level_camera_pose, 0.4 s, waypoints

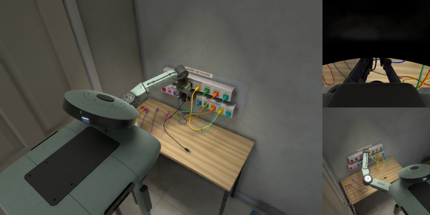R 110 920 1156, 12 98 16, 81 0 -59, 15. Base. Camera 1123, -4 65 76, 100 6 0
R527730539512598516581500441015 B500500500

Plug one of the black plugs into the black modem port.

R528730540512598517581500441000
